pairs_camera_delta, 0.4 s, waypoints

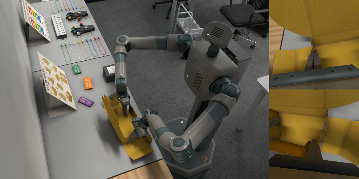R -66 172 1719, 8 79 60, -44 -52 74, 0. L -41 338 1579, -53 71 46, -41 -70 59, 3. Base. Camera 1427, 4 -66 -75

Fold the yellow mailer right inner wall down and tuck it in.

R: position x=-62 y=-75 z=+32 rotation rx=+0.3 ry=+0.5 rz=-0.4 | L: position x=-1 y=+7 z=+9 rotation rx=+0.7 ry=+1.3 rz=-0.3 grip=+1 | base forward=+0 left=+0 turn_left=+0.0
